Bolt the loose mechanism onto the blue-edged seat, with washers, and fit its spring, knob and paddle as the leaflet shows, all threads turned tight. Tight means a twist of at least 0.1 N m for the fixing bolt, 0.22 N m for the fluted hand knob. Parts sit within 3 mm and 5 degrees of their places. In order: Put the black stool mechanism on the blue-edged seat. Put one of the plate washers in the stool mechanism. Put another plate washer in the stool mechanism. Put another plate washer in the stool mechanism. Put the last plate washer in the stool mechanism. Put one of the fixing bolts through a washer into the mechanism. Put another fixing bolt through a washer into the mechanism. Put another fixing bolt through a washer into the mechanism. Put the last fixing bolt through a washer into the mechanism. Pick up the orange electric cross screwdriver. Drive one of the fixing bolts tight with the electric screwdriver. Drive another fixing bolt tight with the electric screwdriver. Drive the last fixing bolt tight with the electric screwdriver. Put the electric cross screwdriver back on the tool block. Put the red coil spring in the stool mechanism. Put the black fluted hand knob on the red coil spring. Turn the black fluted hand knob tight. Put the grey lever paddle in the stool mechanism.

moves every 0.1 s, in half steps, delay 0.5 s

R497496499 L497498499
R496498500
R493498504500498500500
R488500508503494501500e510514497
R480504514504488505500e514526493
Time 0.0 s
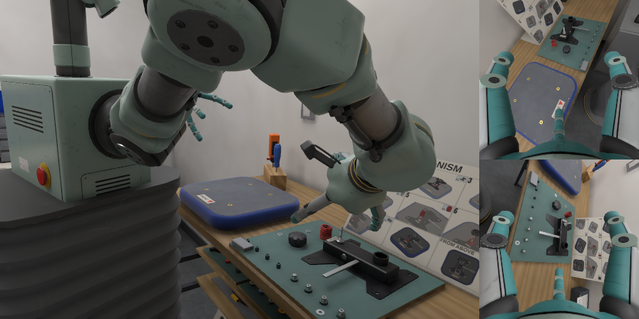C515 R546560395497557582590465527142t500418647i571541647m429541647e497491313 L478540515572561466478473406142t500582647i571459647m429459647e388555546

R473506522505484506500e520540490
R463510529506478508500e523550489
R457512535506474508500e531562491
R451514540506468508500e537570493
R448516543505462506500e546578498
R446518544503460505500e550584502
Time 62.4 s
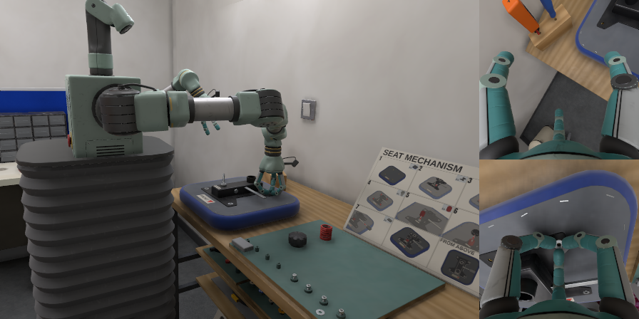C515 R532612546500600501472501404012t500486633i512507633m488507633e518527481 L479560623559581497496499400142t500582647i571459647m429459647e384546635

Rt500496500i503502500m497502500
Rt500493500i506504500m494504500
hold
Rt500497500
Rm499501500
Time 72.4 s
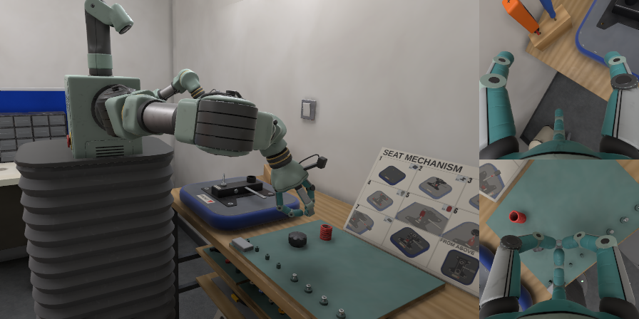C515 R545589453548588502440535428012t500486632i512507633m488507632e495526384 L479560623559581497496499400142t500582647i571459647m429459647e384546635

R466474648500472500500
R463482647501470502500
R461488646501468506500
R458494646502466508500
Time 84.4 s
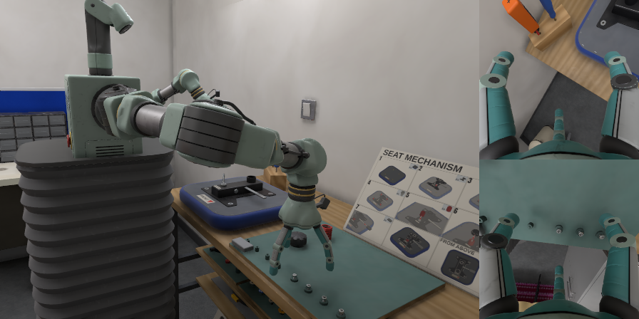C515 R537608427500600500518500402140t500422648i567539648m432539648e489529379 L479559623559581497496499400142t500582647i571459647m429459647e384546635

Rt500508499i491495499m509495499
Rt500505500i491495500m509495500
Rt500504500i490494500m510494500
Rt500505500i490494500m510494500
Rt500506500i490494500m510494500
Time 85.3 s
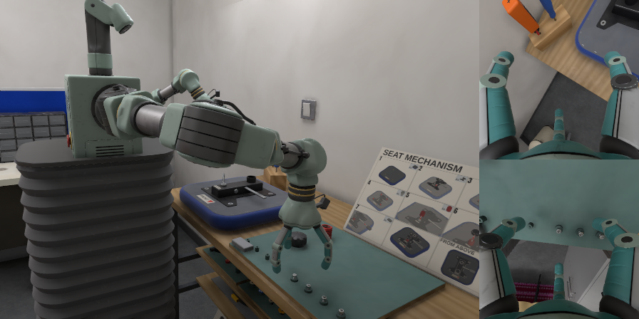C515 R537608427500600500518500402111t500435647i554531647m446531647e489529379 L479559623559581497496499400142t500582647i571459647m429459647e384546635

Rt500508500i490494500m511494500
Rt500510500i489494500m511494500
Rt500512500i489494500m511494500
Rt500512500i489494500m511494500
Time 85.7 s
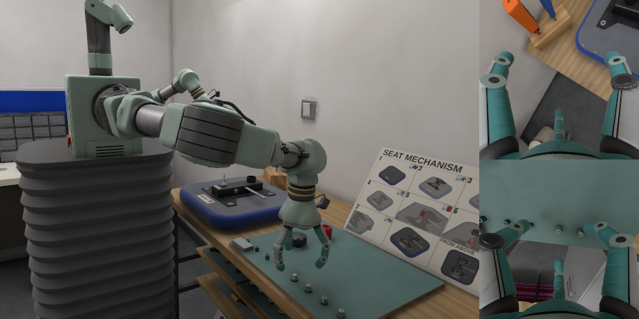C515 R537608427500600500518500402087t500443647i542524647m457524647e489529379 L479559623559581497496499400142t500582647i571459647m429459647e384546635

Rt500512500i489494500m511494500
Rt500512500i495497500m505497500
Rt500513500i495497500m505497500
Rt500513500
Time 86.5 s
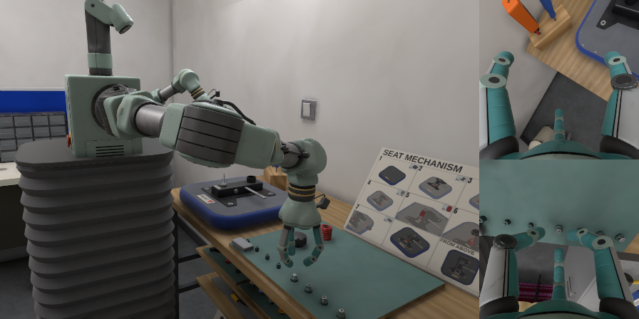C515 R537608427500600500518500402035t500468647i519511647m481511647e489529379 L479559623559581497496499400142t500582647i571459647m429459647e384546635

hold
hold
hold
R497518499
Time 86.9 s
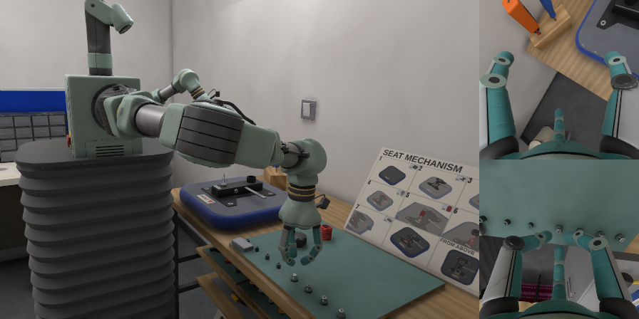C515 R537608427500600500518500402020t500478646i514508646m486508646e489529379 L479559623559581497496499400142t500582647i571459647m429459647e384546635

R496536500
R496546500
R496544500500502500500
R496536500
R497530499
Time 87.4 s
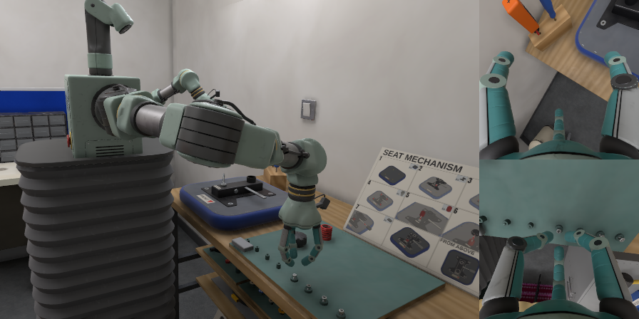C515 R537608427500600500518500402022t500481647i516509647m484509647e489529379 L479559623559581497496499400142t500582647i571459647m429459647e384546635

R497520499500500500500
hold
hold
Rt500504500i496498500m504498500
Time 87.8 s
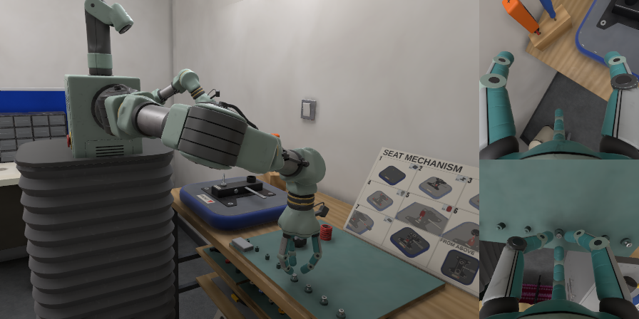C515 R537614427500600500518500402022t500481647i517509647m484509647e490530380 L479559623559581497496499400142t500582647i571459647m429459647e384546635

Rt500505500i495497500m505497500
Rt500505500
Rt500501500i498499499m502499499
Rt500507497i491495495m509495495
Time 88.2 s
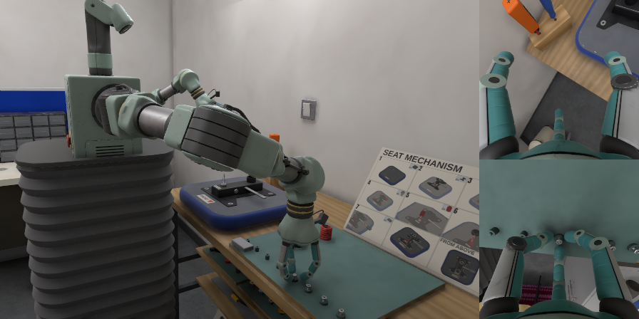C515 R537618427500600500517500402022t500481647i517509647m484509647e491530380 L479559623559581497496499400142t500582647i571459647m429459647e384546635

Rt500502500i498499500m502499500
Rt500506498i493496497m507496497
Rt500511494i486492491m515492491
Rt500515492i481489487m519489487
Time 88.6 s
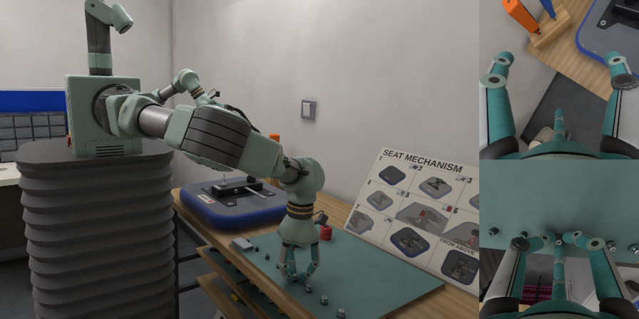C515 R537618427500600500517500402013t500485647i513507647m487507647e491530381 L479559623559581497496499400142t500582647i571459647m429459647e384546635

Rt500511494i485491490m515491490
Rt500508496i487493492m514492492
Rt500507496i488493492m513493492
Rt500506497i489494493m512494493
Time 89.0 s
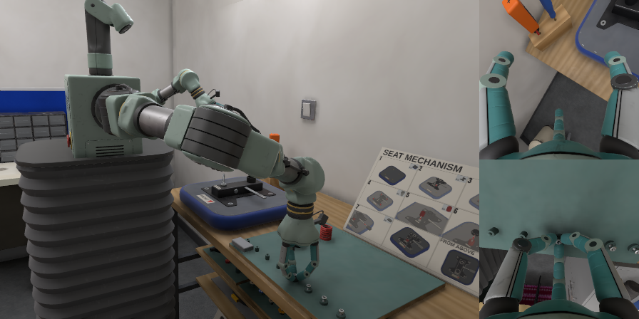C515 R537618427500600500517500402008t500487646i510506646m490506646e491530381 L479559623559581497496499400142t500582647i571459647m429459647e384546635

hold
Ri489494494
R498494501t500506497
R498484501
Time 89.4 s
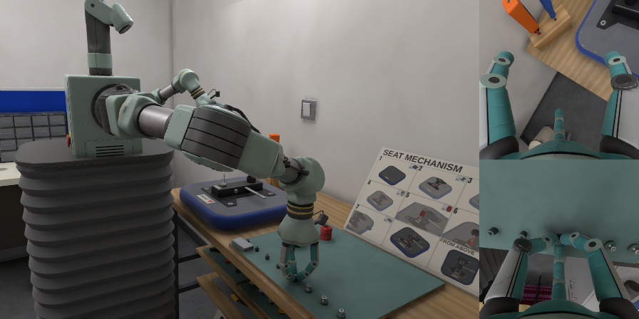C515 R537618427500600500517500402005t500490645i509505646m490505646e491530381 L479559623559581497496499400142t500582647i571459647m429459647e384546635

R496470502
R491458509501502493500
R482452518501504488500i491495494m510494494
R463448543501506484500
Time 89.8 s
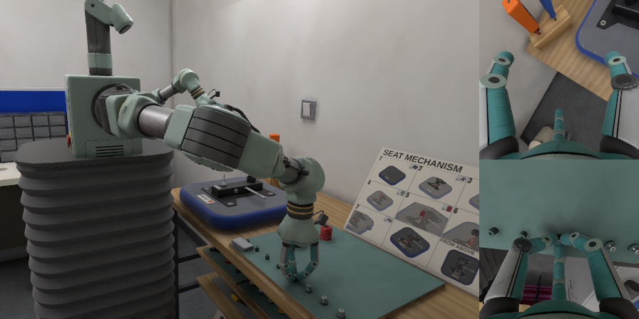C515 R537618427500600500517500402006t500489645i509505646m490505646e491530381 L479559623559581497496499400142t500582647i571459647m429459647e384546635

R447444569500508482500i491495495
R428446593500508482500i491495495
R419448611500506487500t500508496i490494494m510493493
R415456622e560476555
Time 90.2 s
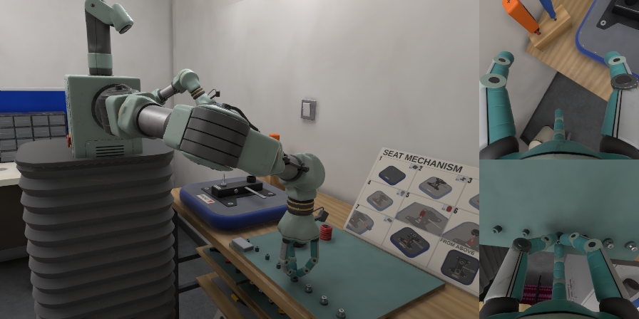C515 R536616427500600500517500402005t500488646i509505645m491506645e491530380 L479559623559581497496499400142t500582647i571459647m429459647e384546635

R416464628499502498500e583470582
R422472632498500505500
R426478635499500512500
R432478638503504514500i489493493m511493493
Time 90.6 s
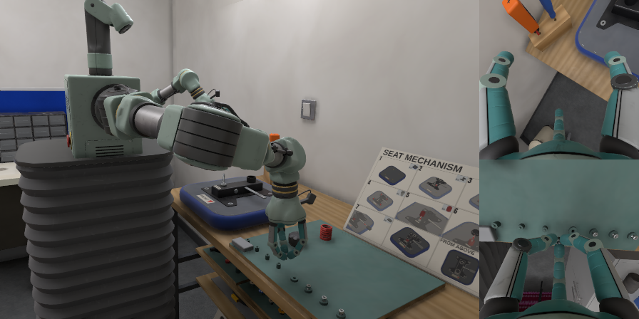C515 R530608436509600500514499401006t500488646i509505645m491506645e488529378 L479559623559581497496499400142t500582647i571459647m429459647e384546635

R436476641506508513500
R439478644508514507500t500509496
R442480644509516505500e568496652
R444488645508518503500t500509495e560500658
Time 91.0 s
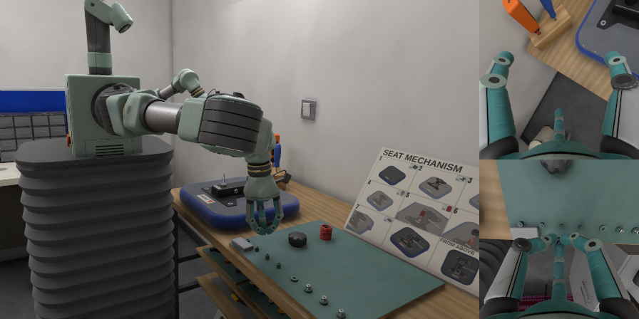C515 R518602455512599500512498401005t500488646i509505645m491505645e499526388 L479559623559581497496499400142t500582647i571459647m429459647e384546635

R450498647505518502500i489494493
R453508645502516504500
R456518642500516504500
R462528623497516508500t500510495i488493493m512492493
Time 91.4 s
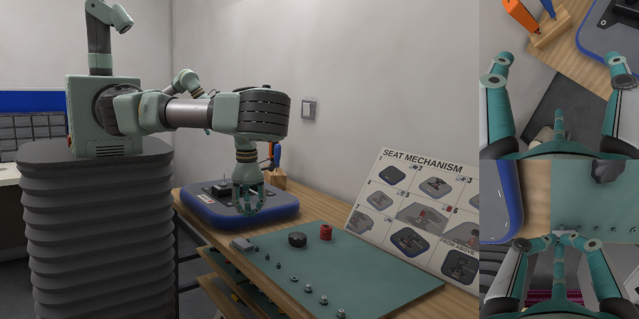C515 R508599476506600501509500400005t500488646i509505645m492505645e513523408 L479560623559581497496499400142t500582647i571459647m429459647e384546635

R469532600496516511500i487493492m513491492
R480526563t500511495
R489514532498506505500
Ri488493493m512492492
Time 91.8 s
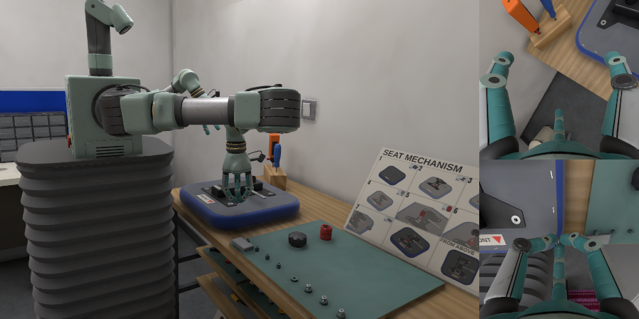C515 R501598499505600503500503400005t500488646i509505645m492505645e521524433 L479560623559581497496499400142t500582647i571459647m429459647e384546635

R498500501t500510495i489493493
Rt500509495i490493494m511493493
Rt500508496i491494495m510493494
Rm509493494
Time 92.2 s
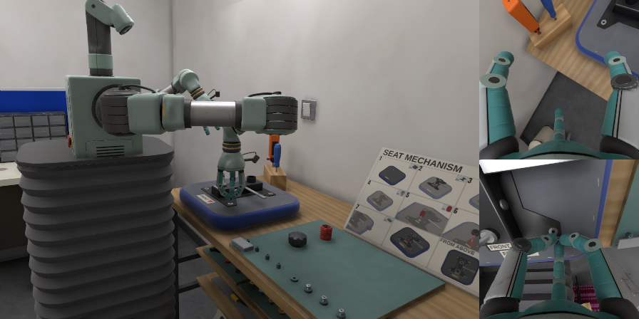C515 R496603516501600500492500400005t500488646i508505645m491505645e523529453 L479560623559581497496499400142t500582647i571459647m429459647e384546635

Ri491495495m509494494
R500498496
Rt500507496i492495495m508494495
hold
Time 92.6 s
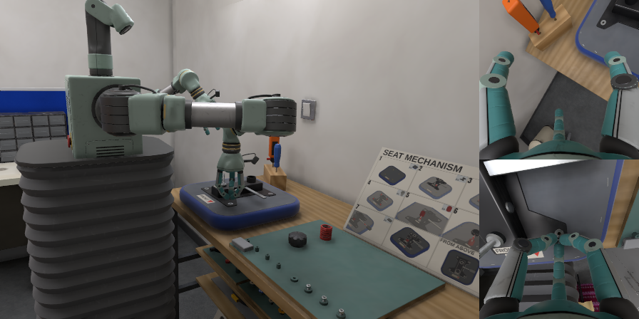C515 R495604518500600500491500400005t500488646i508505645m491505645e523530455 L479559623559581497496499400142t500582647i571459647m429459647e384546635

R500498496
Rt500508496i491494494m509494494
Rt500510495i489493493m511493493
Rm512493493
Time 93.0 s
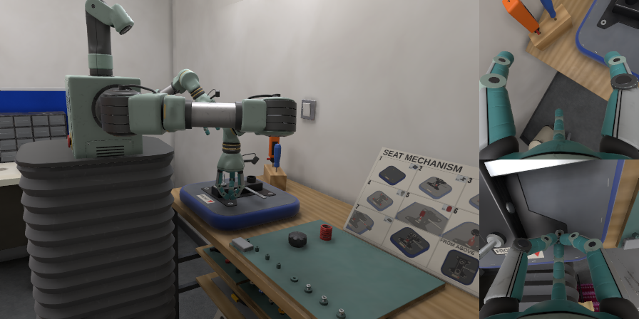C515 R495604518500600500491500400006t500488646i509505645m491505645e523530455 L479560623559581497496499400142t500582647i571459647m429459647e384546635

Rt500511495i488493493m512493492
R500502496
R500510496m512492492
R500516496
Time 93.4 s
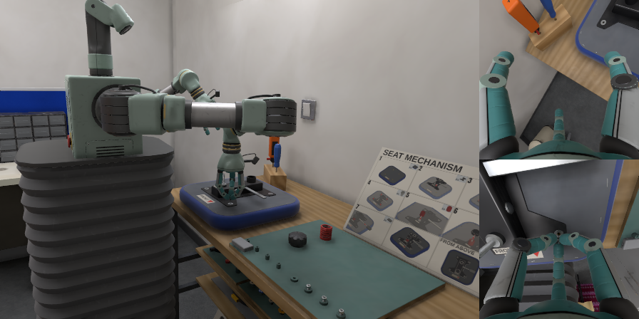C515 R495604518500600500491500400006t500487646i509504645m491504645e523530455 L479560623559581497496499400142t500582647i571459647m429459647e384546635

R501518497t500510495i490493493m510493493
R499516498
Rt500509495i491494494m509493494
R498504496
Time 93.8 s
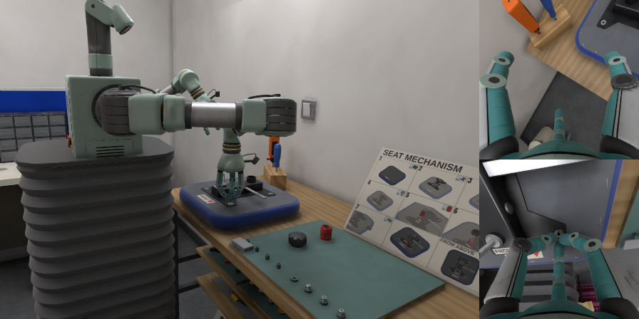C515 R495604517500600500491500400005t500488646i509504645m492505645e523530454 L479560623559581497496499400142t500582647i571459647m429459647e384546635

hold
Rt500510495i490494494m510493494
Rt500511494i489493493m512492493
Ri488493492
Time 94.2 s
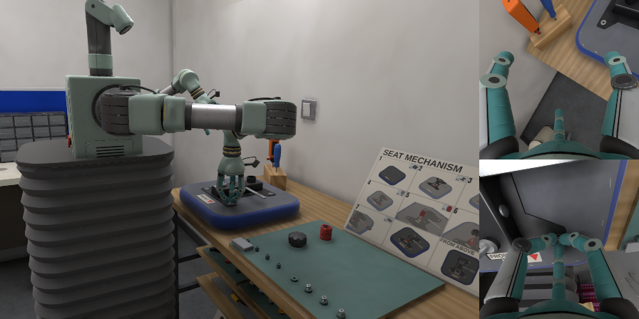C515 R496607517500600500491500400005t500488646i509504645m491505645e523531454 L479560623559581497496499400142t500582647i571459647m429459647e384546635

Ri488493493m512492492
R496498497
hold
R496498495
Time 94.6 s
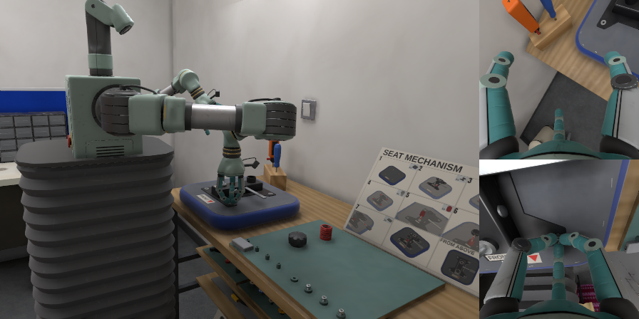C515 R496607517500600500491500400005t500488646i509504645m491504645e523532454 L479560623559581497496499400142t500582647i571459647m429459647e384546635

R498500496
R498500496
hold
hold
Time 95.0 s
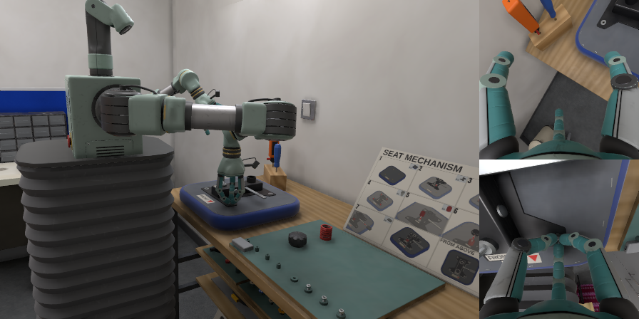C515 R496607517500600500491500400005t500488646i509504645m491504645e523532454 L479560623559581497496499400142t500582647i571459647m429459647e384546635

Rt500510495i489493493m511493493
hold
hold
R498500496
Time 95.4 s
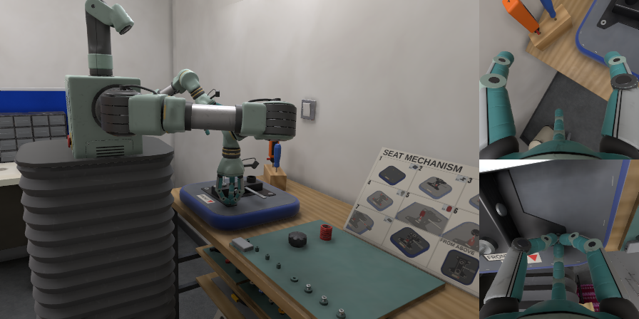C515 R495608517500600500491500400005t500488646i509504645m491504645e523532454 L479560623559581497496499400142t500582647i571459647m429459647e384546635

R497502495
hold
R500502496
Ri490493494
R501500497
R502500499
R500500500
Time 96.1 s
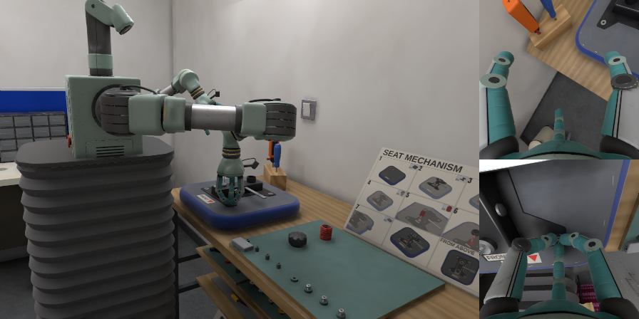C515 R495608517500600500491500400005t500488646i509504645m491504645e523532454 L479560623559581497496499400142t500582647i571459647m429459647e384546635

hold
R498500501
R497500499
R496502497
hold
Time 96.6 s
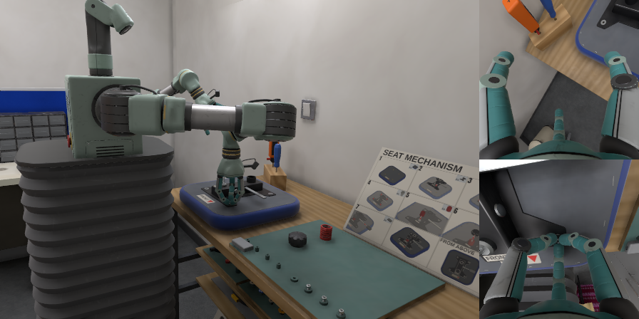C515 R495608517500600500491500400005t500487646i508504645m491504645e523533454 L479560623559581497496499400142t500582647i571459647m429459647e384546635

R498502496
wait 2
R499500498
R499498498t500508496i494494496m508494495
Rt500503499i498498499m503498499
Rt500499500i501500500m499500500
Rt500498500i502501500m498501500
Rt500496500i502502500m497502500
Rt500495500i503502500m497502500
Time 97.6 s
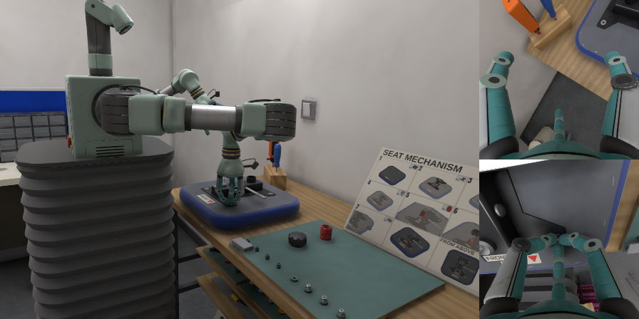C515 R495608517500600500491500400005t500487646i508504645m491504645e523533455 L479560623559581497496499400142t500582647i571459647m429459647e384546635

Rt500494500i505504500m495504500
Rt500494501i505503501
Rt500495501i504503501m496503501
Rt500496501i503502501
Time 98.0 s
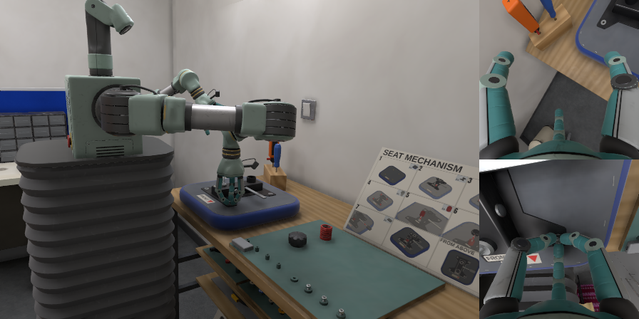C515 R495608517500600500491500400009t500486646i510505645m490505646e523533455 L479560623559581497496499400142t500582647i571459647m429459647e384546635

Rt500496501
hold
hold
R500480491502498499500t500501500i498499500m502499499
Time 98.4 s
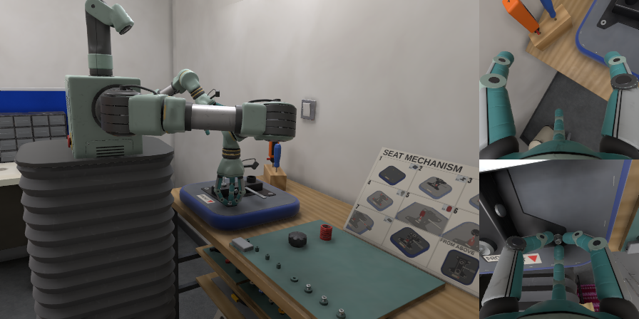C515 R495608517500600500491500400019t500481646i514508645m485508646e523533455 L479560623559581497496499400142t500582647i571459647m429459647e384546635

R504462480505496497500t500507497i492495496m509495495
R513448454506492495500t500514495i484491492m517490491
R523446424508488494500t500516493i481489489m519489489
R534452392508486494500t500497501i503502502m496502502
R540458369508486494500t500492504i510507505m489507506
R546462357506488495500i510507505
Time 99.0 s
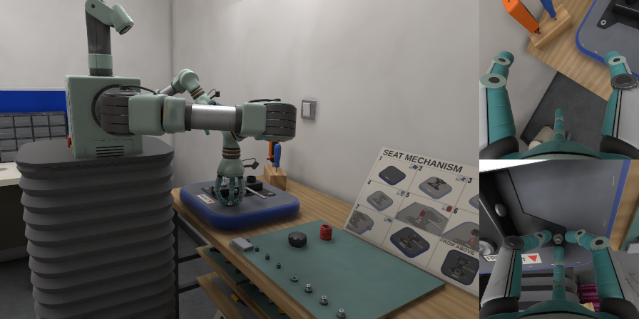C515 R495608517500600500491500400025t500477647i517510646m483510647e523532454 L479560623559581497496499400142t500582647i571459647m429459647e384546635

R548468352506488495500
R548474349504490494500t500499501
R550478348503490492500
R551488350502488490500
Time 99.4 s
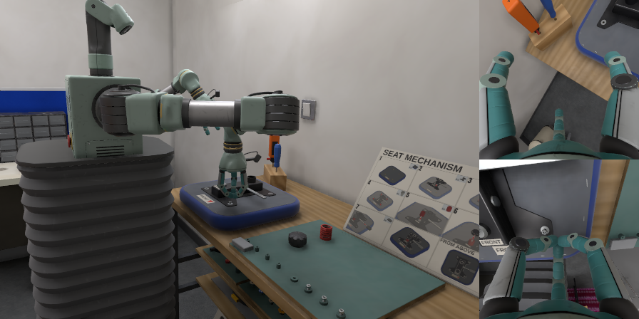C515 R498600508503600504496504400000t500489642i507502641m494502641e523527442 L479560623559581497496499400142t500582647i571459647m429459647e384546635

R555496353501486488500
R558512356497484486500
R564524359492482484500
R570530361486480485500
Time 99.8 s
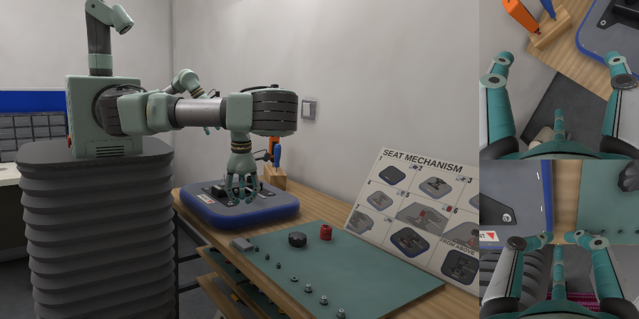C515 R506595487505600508503508400021t500481646i516509646m484509646e516523414 L479559623559581497496499400142t500582647i571459647m429459647e384546635

R573530364481480489500
R577530366483484497500
R580530367487488504500
R581532369492492511500
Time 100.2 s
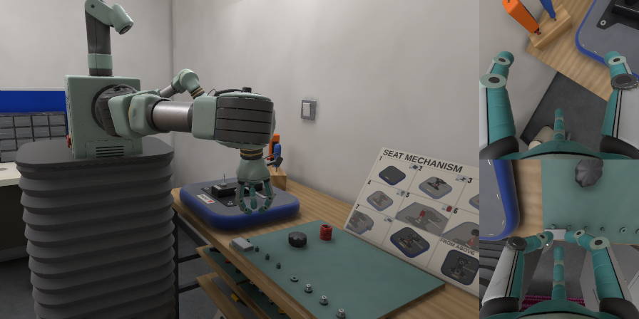C515 R515594464510599510510509401022t500481647i516509646m484509647e500525389 L479559623559581497496499400142t500582647i571459647m429459647e384546635

R578534373494496514500
R570538388496498520500
R558536409498500523500e524494517
R536528442e528492520
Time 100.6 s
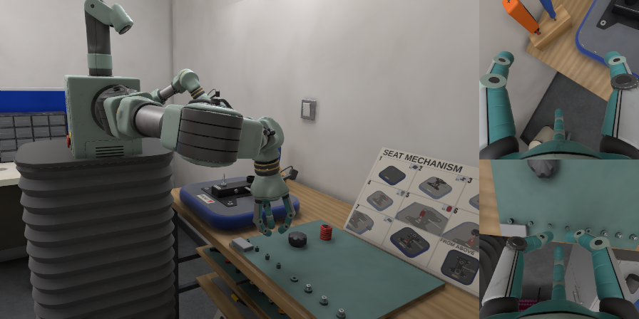C515 R526599443516599504520501402022t500481647i516509646m484509647e488529378 L479559623559581497496499400142t500582647i571459647m429459647e384546635

R519514471
R505504488500500504500
hold
hold
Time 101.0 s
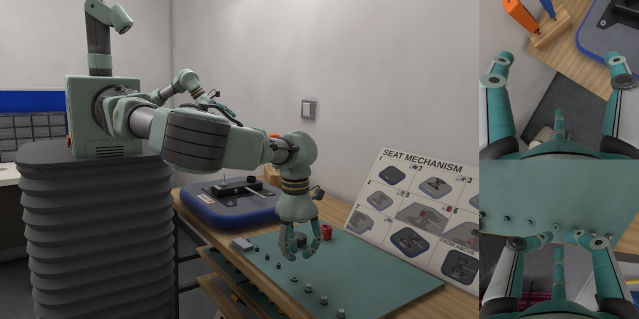C515 R538605424508600501523499403022t500481647i516509646m484509647e484530375 L479559623559581497496499400142t500582647i571459647m429459647e384546635

hold
R498516501
R498534501
R498544501
